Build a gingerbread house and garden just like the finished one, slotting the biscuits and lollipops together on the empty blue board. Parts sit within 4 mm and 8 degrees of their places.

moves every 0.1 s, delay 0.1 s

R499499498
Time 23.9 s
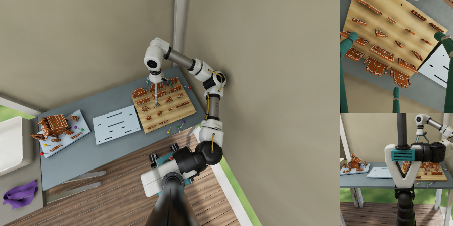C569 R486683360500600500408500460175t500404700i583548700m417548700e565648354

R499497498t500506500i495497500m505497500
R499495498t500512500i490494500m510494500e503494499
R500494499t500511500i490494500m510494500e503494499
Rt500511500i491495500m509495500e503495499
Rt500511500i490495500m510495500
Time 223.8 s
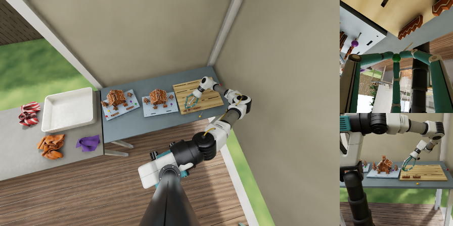C569 R537771372445571457555492417015t500487699i512507699m487508699e610676331

R446493505521478532500
R455508504518482527500e479525509
R467523502513487520500
R482529501508493511500
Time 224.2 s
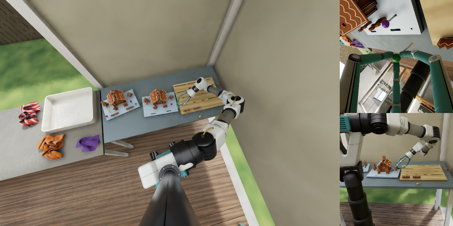C569 R522771374434561457569526432015t500487699i512507699m487508699e606682333

R492525500504497505500
R498514499
R500506498
hold
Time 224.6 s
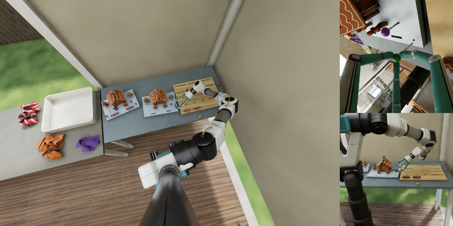C569 R519778374431558456569534437015t500487699i512507699m487508699e600689335

hold
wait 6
R498500499
R496502499501500501500
R496503499
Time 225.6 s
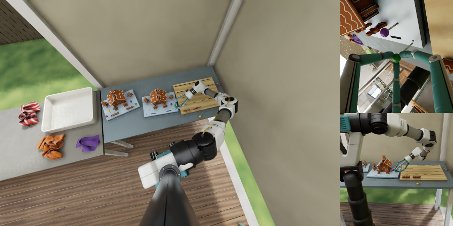C569 R519779374432559457569534437015t500487699i512507699m487508699e600689335

hold
R499501499500500500500
R500501498i489493496m511493495
R500501498
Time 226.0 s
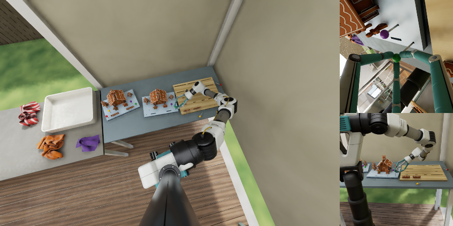C569 R518780374431558457569535437015t500487699i512507699m487508699e600690335

R500501498
R499501499
R499501499
hold
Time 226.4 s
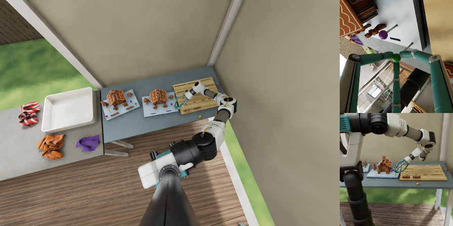C569 R518781374431558457569535437015t500487699i512507699m487507699e599691335

hold
hold
R501500498501500501500
R501502497502500502500
R502503497502500503500
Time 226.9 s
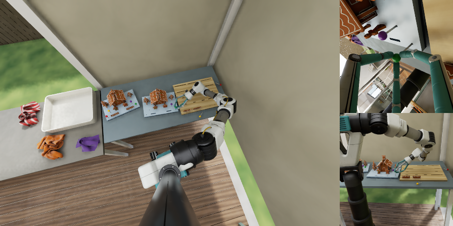C569 R518782374431558457569536437015t500487699i512507699m487507699e599691335

R502504497502500503500
R501505498
R500505498
hold
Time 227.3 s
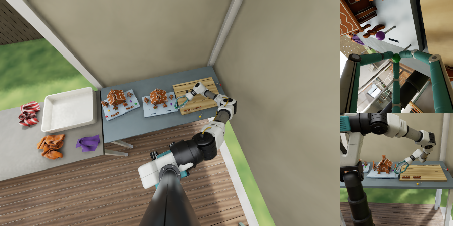C569 R519783374429557458568539438015t500487699i512507699m487507699e599692334

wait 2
Rt500507498i492495497m508495497
R500499499t500502499i497498499m503498499
Rt500499500i501500500m499500500
Rt500499500i501501500m499501500
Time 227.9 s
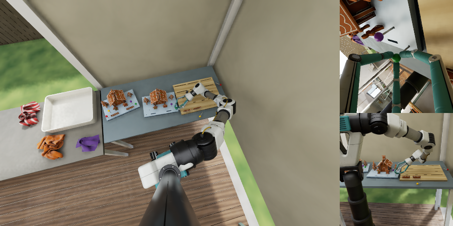C569 R519784374429557458568539438016t500486699i512507699m487508699e599693334

Rt500499500i502501500m499501500
R500498499t500498500i502501500m498501500
R504495501t500494500i505503500m496502500
R509490504m496502500
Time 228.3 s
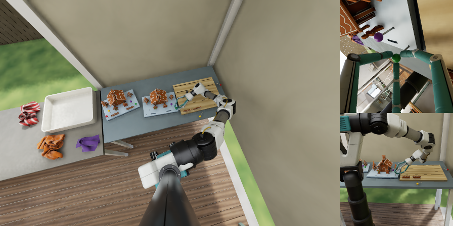C569 R519784374429557458568539438022t500483699i515508699m484509699e599693334

R514485507m498501500
R519481507502500498500t500499500
R528481500509498493500
R537483490517497487500
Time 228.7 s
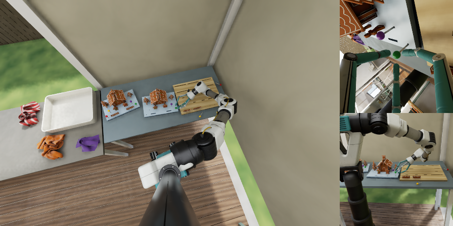C569 R523781376429557458568539438030t500479699i519511699m481510699e600691334

R545490478525495480500
R548497470530494475500
R549502465532492472500
R548504464532491471500
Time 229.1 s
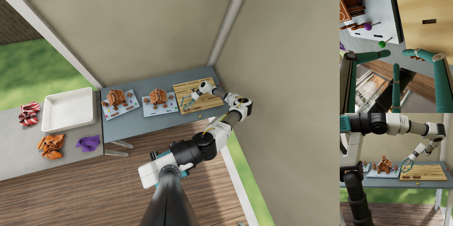C569 R538779372445579472578538451030t500479699i519511699m481510699e616675325

R545504465530490470500
R544506466528490470500
R544508467526489468500
R545509468524489467500
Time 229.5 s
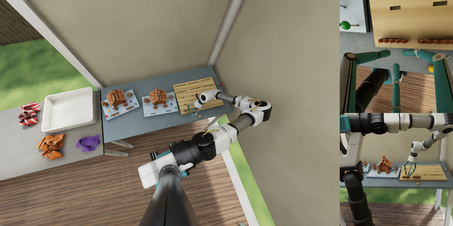C569 R558783361482598504594519473030t500479699i519511699m481510699e628659311

R542512473522491469500
R537517479519493472500
R527519488514495480500
R516519496508497488500
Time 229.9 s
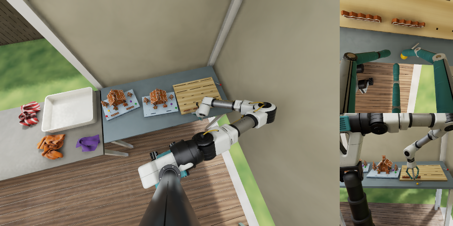C569 R574787354513595528598491484030t500479699i519511699m481510699e627660312

R508514500
hold
hold
hold
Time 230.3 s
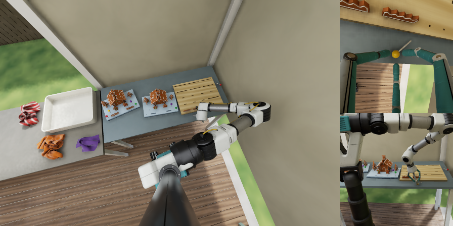C569 R578792354519593532598485486030t500479699i519511699m481510699e626663313

R500503499
R500507500499501499500
R501511502
R501512503
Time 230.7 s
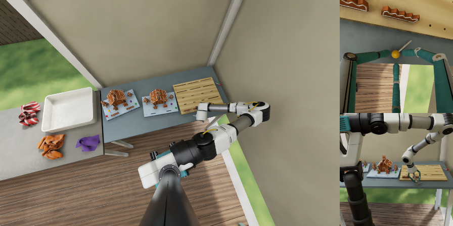C569 R578793355520593532598484485030t500479699i519511699m481510699e626664314

R502511503
R502509501
R501505500
hold
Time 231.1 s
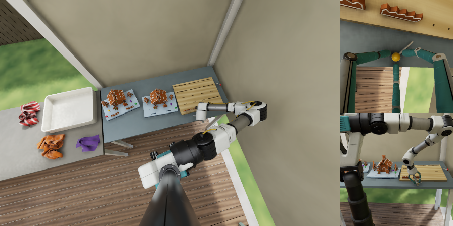C569 R579798356520593531597484485030t500479699i519511699m481510699e624666316

Rm499501501
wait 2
R499500500t500504500i496498500m503498501
hold
Rt500504500i496498500m504498500
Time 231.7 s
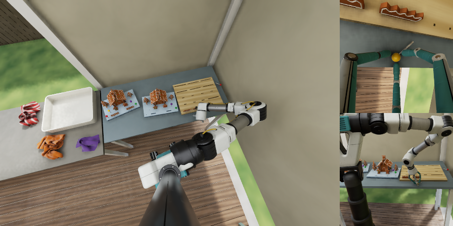C569 R579798356520593531597484485025t500481699i517510699m484510699e624667316

Rt500504500i496498500m504497500
Rt500504500i496498500m504497500
R500500499t500505500i496497500m499499500
R500500499t500499500i495497500
